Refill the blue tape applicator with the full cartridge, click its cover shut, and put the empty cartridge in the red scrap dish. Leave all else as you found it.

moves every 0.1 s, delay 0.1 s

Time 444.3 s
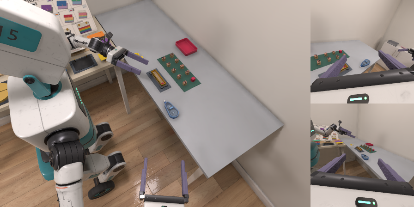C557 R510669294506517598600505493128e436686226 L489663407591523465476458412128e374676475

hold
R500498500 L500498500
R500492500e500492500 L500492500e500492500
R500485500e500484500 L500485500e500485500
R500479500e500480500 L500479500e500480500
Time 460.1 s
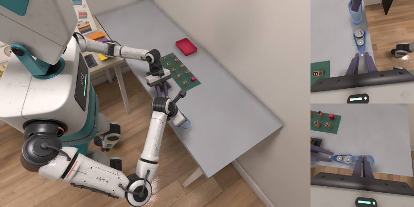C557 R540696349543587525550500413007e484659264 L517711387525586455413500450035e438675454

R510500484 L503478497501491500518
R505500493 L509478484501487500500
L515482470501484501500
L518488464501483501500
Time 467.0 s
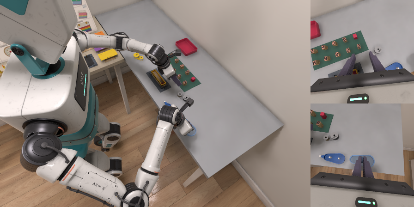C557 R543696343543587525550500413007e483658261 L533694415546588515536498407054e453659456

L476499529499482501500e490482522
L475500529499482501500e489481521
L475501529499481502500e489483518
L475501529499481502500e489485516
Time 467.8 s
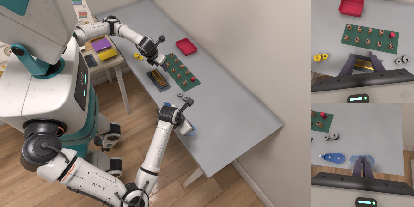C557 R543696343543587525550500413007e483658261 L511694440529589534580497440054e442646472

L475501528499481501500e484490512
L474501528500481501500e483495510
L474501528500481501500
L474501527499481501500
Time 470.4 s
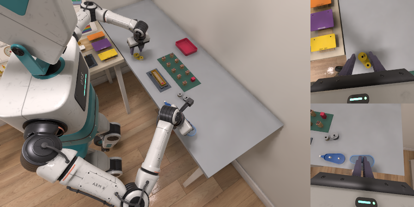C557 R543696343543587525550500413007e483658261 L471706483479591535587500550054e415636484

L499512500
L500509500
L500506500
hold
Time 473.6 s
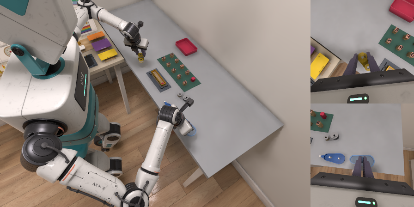C557 R543696343543587525550500413007e483658261 L482696466515591538593500463036e412632485

L511499482499518500500
L511498482499519500500
L511499481500519500500
L511499481500519500500
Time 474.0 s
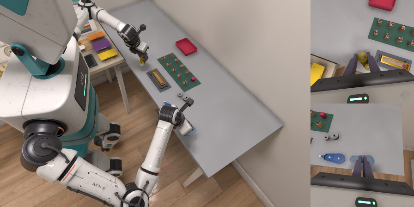C557 R543696343543587525550500413007e483658261 L487695458525592532579500438036e413633484

L511500481500519500500e503499500
L510500481499519500500
L510500481499519500500
L510500480500519499500
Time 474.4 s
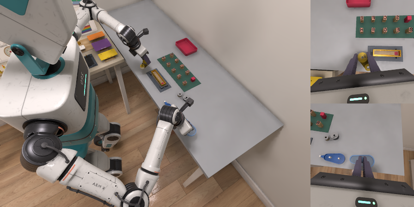C557 R543696343543587525550500413007e483658261 L492695449533592523558500418036e414633484

L510500480500519499500
L509500480499519500500
L509500481499518500500
L510500481500518500500
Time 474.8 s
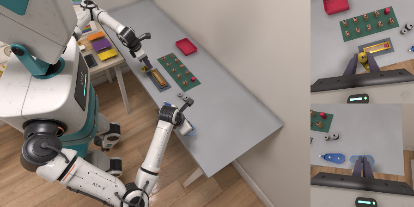C557 R543696343543587525550500413007e483658261 L496695441538591513532500405036e416635484

L510500480500519500500
L509500480500519500500
L509500480499519500500
L509500481499519499500
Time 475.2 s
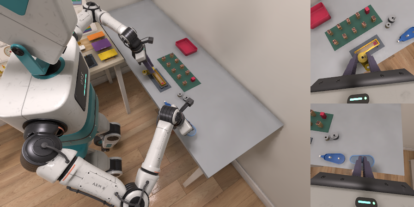C557 R543696343543587525550500413007e483658261 L500695432540592501504500400036e419637483

L509501481500519499500
L508501480500519500500
L508501480500518500500
L508501480500518500500
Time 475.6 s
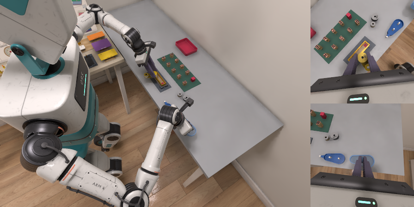C557 R543696343543587525549500413007e483658261 L503696423539591490475500403036e423639481

L508501480500519500500
L508501481499519500500e513502496
L508502481499519500500
L507502481500519500500
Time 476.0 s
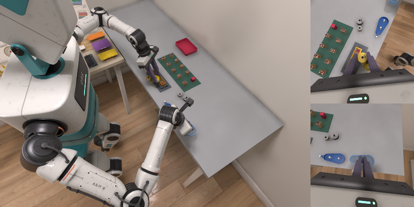C557 R543696343543587525549500413007e483658261 L507696415534591479449499414036e429641479

L507503481500519499500
L507503481500518499500
L507503481500518500500
L507503481500519500500
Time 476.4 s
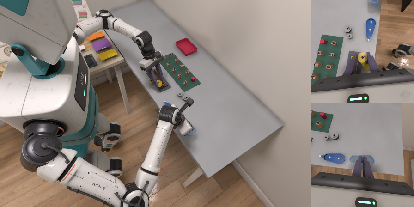C557 R543696343543587525549500413007e483658261 L510698406528591470426500432036e437644475

L507503482500519500500
L506503482500519500500
L507503482500519500500
L507504482500519500500
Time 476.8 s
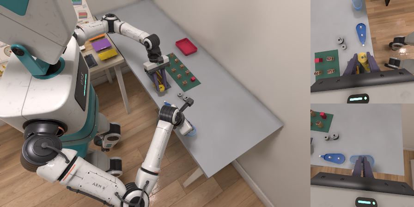C557 R543696343543587525549500413007e483658261 L513699398517591463410500457036e445647470

L506504482500518500500
L505503484500516500500
L504503488500512499500
L503502493500508499500
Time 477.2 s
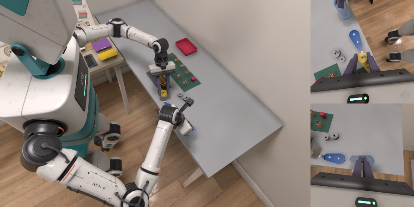C557 R543696343543587525549500413007e483658261 L516701390507591460401500483036e453648464

L501500497500504500500
hold
hold
L503500495
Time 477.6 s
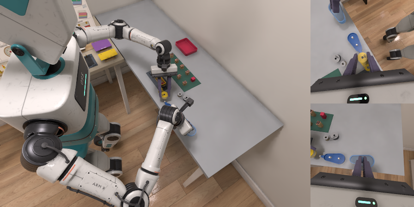C557 R543696343543587525550500413007e483658261 L516701389505591460401500487036e454648463

L507500489
L511500480
L514500473
L517501469
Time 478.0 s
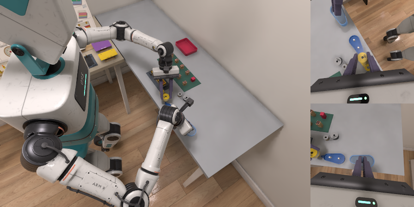C557 R543696343543587525549500413007e483658261 L519701383505591460401499487036e460649456

L518500468
L517500468
L515501471
L511506480
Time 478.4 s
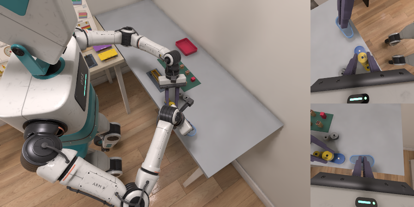C557 R543696343543587525549500413007e483658261 L527701369505591460401499487036e469649444

L506511489
L502512496
L500512499
L500511500
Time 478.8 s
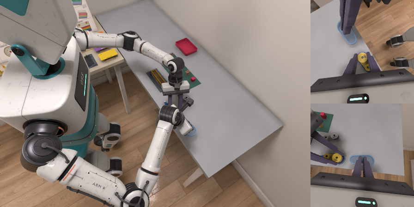C557 R543696343543587525550500413007e483658261 L529706365505591460401500487036e469651441

L500510500
L500509500
L500507500
L500504500
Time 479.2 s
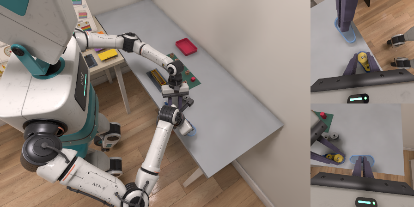C557 R543696343543587525550500413007e483658261 L529710365505591460401500486036e469652441

hold
hold
L500500500500500500500
hold
hold
hold
L500500500500500500518
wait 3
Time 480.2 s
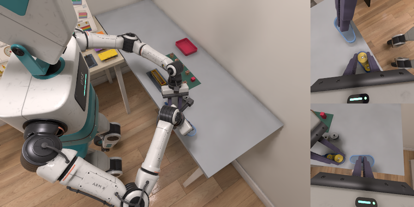C557 R543696343543587525550500413007e483658261 L529710364506591459401500486036e469653441

hold
hold
L500499500
L500496500
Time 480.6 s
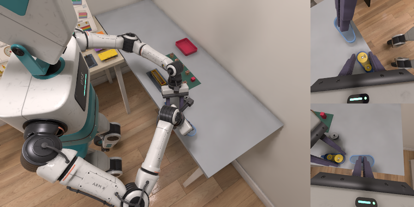C557 R543696343543587525550500413007e483658261 L529710364506591459401500486054e469653441

L500491500
L500485500
R498500502 L501481503500498500500
R495501508 L505478509498494500500
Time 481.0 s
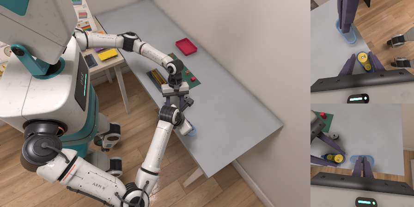C557 R543696343543587525549500413007e483658261 L529705365506591459401500486054e469650442

R489504517 L511480517495490499500
R483506527499499500500 L517490528494487498500
R480507531 L521499536494486497500
R485505525 L523502538493486497500
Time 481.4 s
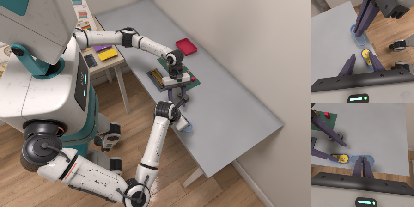C557 R538698352543587525550499414007e485660269 L535699374515588455405501470054e464650450

R490503515 L522502538493486497500
R496501507 L521503536494486498500
L518502531495488498500
L513501521496492498500
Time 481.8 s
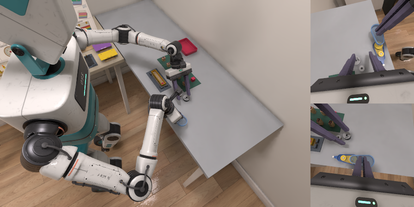C557 R534699358543587524550499414007e485661272 L544700390528583451413500451054e458651457

L507501513498495499500
hold
L501500501
hold
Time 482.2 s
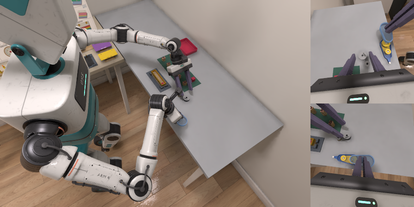C557 R534699358543587525550500414007e485661272 L547700395532581451416500446054e457652458

hold
R496500506 L502504497
R491500515 L503509495
R486500526 L504515493
R483501532 L505517493500499499500
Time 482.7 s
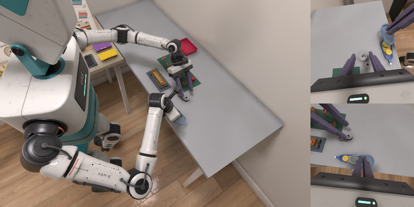C557 R532699362543587525550499414007e486662277 L548703393532581451416500446054e458653456

R485505527500499499500 L504517495
R490510517 L501514498
R495513508501500500500 L500510500
R498512502 L500505500500500500460
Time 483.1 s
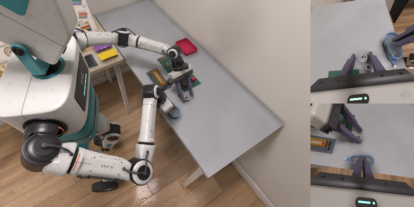C557 R526702372544587525551499414007e486664284 L549709392533581451416500445054e458656454

R499511500 L500502500500500500460
R500510500 L500501500500500500460
R501508500
R500507500
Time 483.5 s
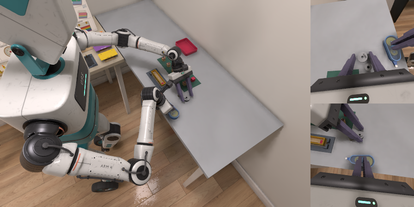C557 R526706373544586525551500414007e484665284 L549710392533581451416500445048e458656454

L500501500500500500462
hold
R500504499
R500501499
hold
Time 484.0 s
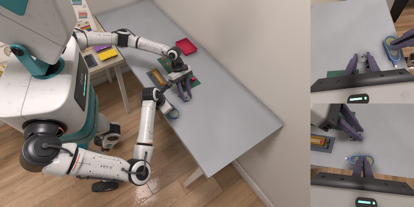C557 R526706373544586526551500414007e485665284 L549710391533581451416500445036e458656454

hold
hold
hold
R500501500
hold
hold
R500501500500500500519
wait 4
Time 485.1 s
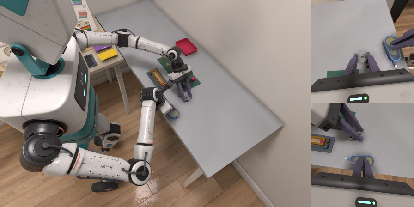C557 R526706373544586525551500414025e484666283 L549710392533581451417500445036e458656454

hold
R500498500 L501497500500499500500
R500494500 L501490500500497500500
R500487500500500500512 L502479505500493500500
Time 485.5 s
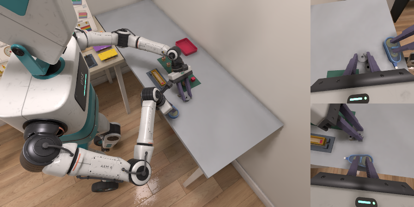C557 R526705372544586525551500414026e485665283 L549709392534581451418500443036e458655454

R498479499 L503468513500488500500
R491475495500500501540 L505468525500485500500
R480474489500500500540 L507477540500483500500
R474476484499500500540e507487487 L508486550500483500500
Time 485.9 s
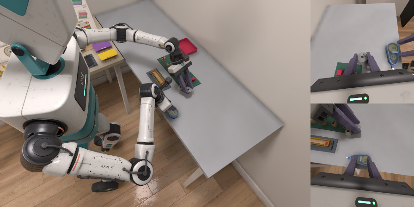C557 R522695370543586526551500414060e486662282 L552697403543581460432500427036e455650461

R473479483499500500530e511477484 L507492552500483500500
R477485486e510479486 L507496553500483500500
R485491490 L507498553500483500500
R492495495 L508498554501482500500
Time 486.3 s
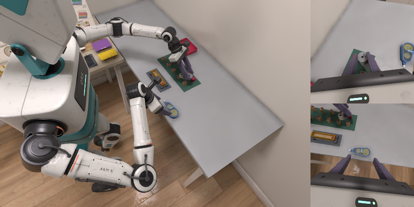C557 R512688364544586525551499414090e490655277 L555694426552581472453500412036e449647467

L508499554501482500500
R499500499 L507500554500483499500
L506500555500482499500
L506500554500482500500
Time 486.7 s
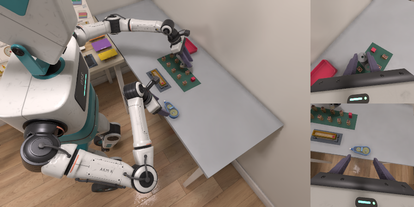C557 R511688364543587525551499414090e490655277 L558694450558580487478500402036e445646470

L507499554501483500500
L506501554501483500500
L506503553501482500500
L506504553501482500500
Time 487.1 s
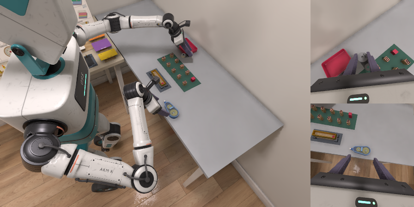C557 R511688364543587525551499414090e490655277 L561694473559581502504500400036e446644470

L506505553501482500500
L505506552500483499500
L505507550501484499500
L504507541501487500500
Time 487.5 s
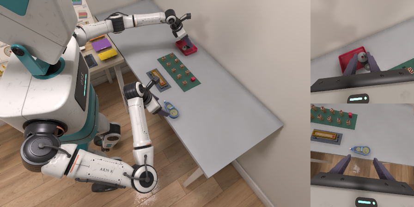C557 R511688364543587525551499414090e490655277 L563697496557581517529500404036e453642466

L503505527501491500500
L502502515501494500500
hold
hold
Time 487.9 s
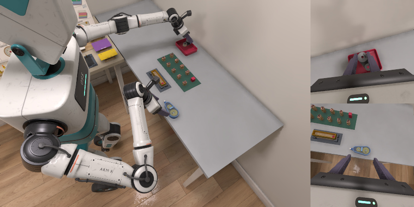C557 R511688364543587525551499414090e490655277 L564698504554581523539500408036e457641463

L500500500
hold
L500504500
L501511500
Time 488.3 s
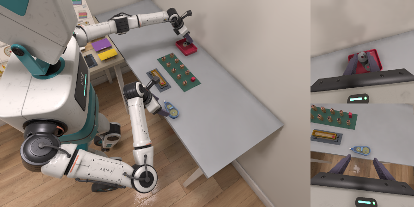C557 R511688364543587525551499414090e490655277 L564699504554581523539501408036e457641463

L501518500
L501523500
L501521500
L500513500
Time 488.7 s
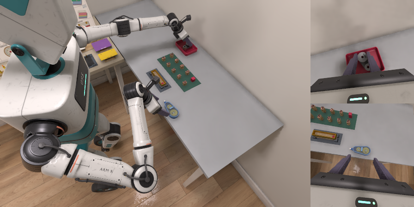C557 R511688364543587525551499414090e490655277 L565708504554581523538500408036e460643459

L500506500500500500518
L500501500
hold
hold
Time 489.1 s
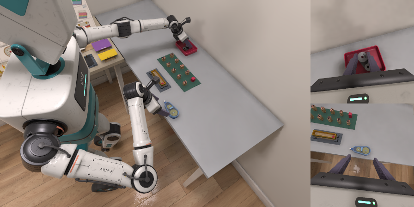C557 R511688364543587525551499414090e490655277 L565709504554581523538500408042e460644459

hold
hold
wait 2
L500496500
L500491500
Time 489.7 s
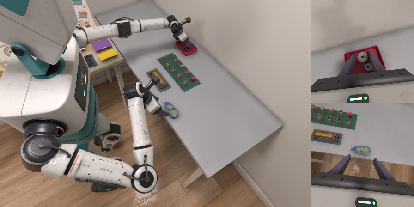C557 R511688364543587525551499414090e490655277 L565708504554581523538500408054e460644459

L500485500
L499481500500500500506
L493475497
L484471494500500500536
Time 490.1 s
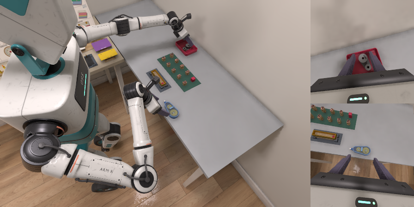C557 R511688364543587525551499414090e490655277 L564700504555581523539500408054e456642464

L473475489
L466482485
L470489486
L479493491
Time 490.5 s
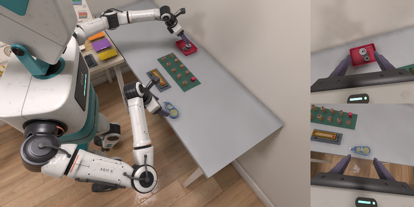C557 R511688364543587525551499414090e490655277 L551691499555580524539501408090e440641475

L490497495
hold
hold
hold
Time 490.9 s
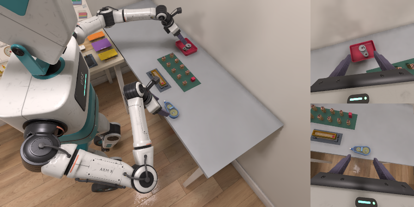C557 R511688364543587525551499414090e490655277 L549690497555580523539500408090e437640477

hold
hold
hold
hold
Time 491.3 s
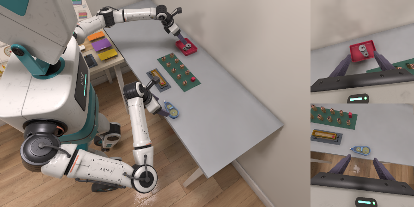C557 R511688364543587525551499414090e490655277 L549690497555581523539500408090e437640477

hold
hold
hold
